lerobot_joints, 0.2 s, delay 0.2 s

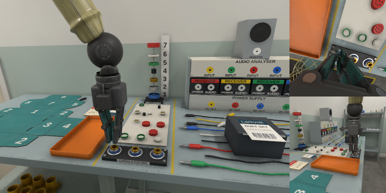R joints 135 -1 -40 133 -108 29 107, 448 -485 62, -1 0 -100, -45 -89 1, 7. Torso joints 615. Base. Camera 5 -450 316, 91 -27 -31, -29 -96 -3
{"j1.pos": 134.6, "j2.pos": -0.7, "j3.pos": -40.0, "j4.pos": 133.1, "j5.pos": -108.0, "j6.pos": 28.7, "j7.pos": 107.1, "grip.pos": 6, "t1.pos": 614.7, "forward.pos": 0.0, "left.pos": 0.0, "turn_left.pos": 0.0}

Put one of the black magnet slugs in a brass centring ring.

{"j1.pos": 135.0, "j2.pos": 0.9, "j3.pos": -39.1, "j4.pos": 134.4, "j5.pos": -105.8, "j6.pos": 26.5, "j7.pos": 104.1, "grip.pos": 7, "t1.pos": 614.4, "forward.pos": 0.3, "left.pos": 0.0, "turn_left.pos": 0.0}
